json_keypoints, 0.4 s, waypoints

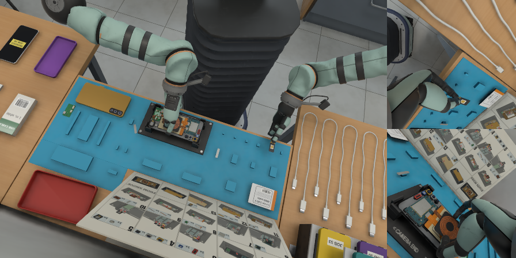R 361 -233 39, 1 0 -100, 94 -34 1, 25, tips 13 13 90, 13 66 91, 6 37 56. L 431 65 40, 86 -51 -6, 9 4 99, 0, tips 14 -35 104, 14 -44 105, 5 -38 52. Base. Camera 647 -244 724, -36 10 -93, 7 99 8
{"right": {"points": [359.9, -232.6, 159.3, 339.3, -225.1, 39.2, 382.0, -240.8, 39.5], "thumb": [13.2, 13.4, 90.4], "index": [13.1, 66.3, 91.1], "middle": [5.6, 36.6, 55.5]}, "left": {"points": [328.1, 125.7, 47.2, 432.1, 65.0, 50.4, 430.3, 64.1, 30.5], "thumb": [13.6, -34.7, 103.7], "index": [14.4, -43.9, 105.2], "middle": [5.5, -37.9, 52.3]}, "base": [0.0, 0.0, 0.000]}

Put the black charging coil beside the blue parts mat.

{"right": {"points": [359.0, -232.3, 163.0, 340.7, -225.7, 42.9, 378.5, -239.6, 43.2], "thumb": [13.1, 15.7, 90.2], "index": [13.2, 63.1, 91.0], "middle": [5.6, 36.6, 59.0]}, "left": {"points": [328.0, 125.8, 47.3, 431.9, 65.2, 50.4, 430.1, 64.3, 30.5], "thumb": [14.7, -43.4, 100.3], "index": [15.8, -34.0, 101.2], "middle": [5.5, -37.9, 52.2]}}
